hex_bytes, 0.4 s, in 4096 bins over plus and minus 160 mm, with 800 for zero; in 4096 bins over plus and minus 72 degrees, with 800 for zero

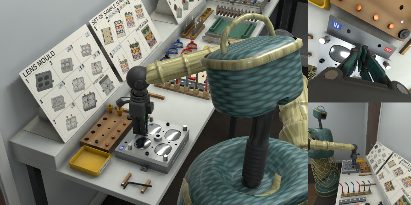R -57 1041 1254, 0 100 0, 30 0 95, 3. Base. Camera 1115, 0 59 81, 100 1 0

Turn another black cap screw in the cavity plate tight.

8007FF8048027FFCE3FFF800800800
